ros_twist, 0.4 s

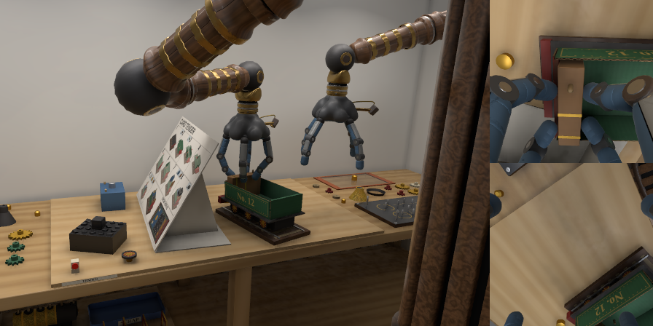R 567 -120 198, 0 0 -100, -24 97 0, 195, tips 0 -107 179, 107 0 179, 0 107 179, -107 0 179. L 637 126 139, 0 -1 -100, -49 -87 1, 49, tips 0 30 179, 34 -1 180, 0 -38 178, -31 0 179. Base. Camera -449 611 479, 88 -39 -25, -39 -92 5

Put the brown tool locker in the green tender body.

right_twist: {linear: {x: 0.000, y: 0.000, z: 0.000}, angular: {x: 0.00, y: 0.00, z: 0.00}}
right_gripper: {position: 0.195}
right_thumb: {thumb_x: 0.000, thumb_y: 0.000, thumb_z: 0.000}
right_index: {index_x: 0.000, index_y: 0.000, index_z: 0.000}
right_middle: {middle_x: 0.000, middle_y: 0.000, middle_z: 0.000}
right_ring: {ring_x: 0.000, ring_y: 0.000, ring_z: 0.000}
left_twist: {linear: {x: 0.000, y: 0.000, z: 0.000}, angular: {x: 0.00, y: 0.00, z: 0.00}}
left_gripper: {position: 0.050}
left_thumb: {thumb_x: 0.000, thumb_y: 0.007, thumb_z: -0.001}
left_index: {index_x: 0.000, index_y: 0.000, index_z: 0.000}
left_middle: {middle_x: 0.000, middle_y: -0.002, middle_z: 0.003}
left_ring: {ring_x: 0.012, ring_y: 0.000, ring_z: 0.000}
cmd_vel: {linear: {x: 0.000, y: 0.000}, angular: {z: 0.000}}
